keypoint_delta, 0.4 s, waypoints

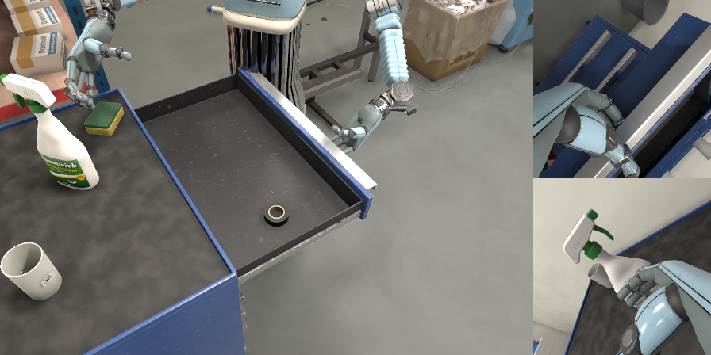R -346 519 737, 80 13 -59, -59 35 -73, 108, tips 16 23 126, 25 155 127, 7 155 127, -11 156 122, -28 156 103. L 180 728 775, -77 -54 -34, 40 -83 39, 31, tips 16 -65 127, 25 -113 127, 6 -111 127, -11 -113 122, -27 -117 106. Camera 807, 1 76 66, 100 -1 0

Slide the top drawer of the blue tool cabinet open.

R501499502500500501499500500 L502502501497505500502495505t500501500i499511499m500503500r500513496l500501500
